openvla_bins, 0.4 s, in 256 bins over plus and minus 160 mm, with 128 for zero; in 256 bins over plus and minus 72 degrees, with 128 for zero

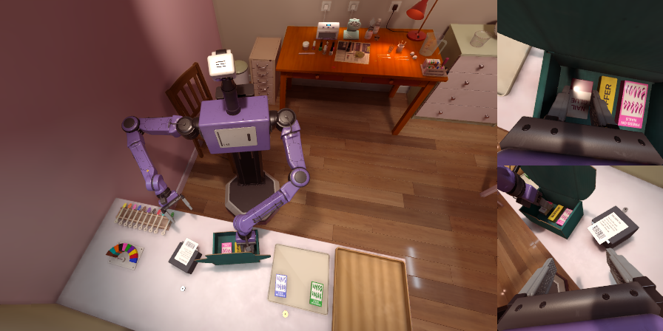R -342 247 1133, 51 79 33, -75 60 -28, 94. L -3 436 1150, 10 81 58, -99 9 6, 38. Base. Camera 2028, -10 -52 -85

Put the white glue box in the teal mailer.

128 128 128 128 128 128 255 129 131 133 128 128 127 145 128 128 128
